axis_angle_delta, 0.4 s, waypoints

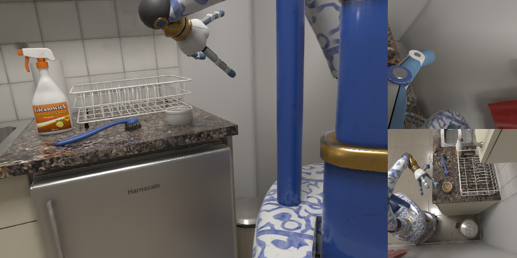R 127 389 1129, 93 -10 -37, 0 -96 28, 142, tips 0 -33 154, 90 52 134, -90 52 134. Camera -665 72 1133, 87 43 -26, 42 -90 -8

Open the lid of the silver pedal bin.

position: 0.0 0.0 0.0; gripper: 13.2; thumb: 0.0 2.2 -0.5; index: 0.0 0.0 0.0; middle: 0.0 0.0 0.0
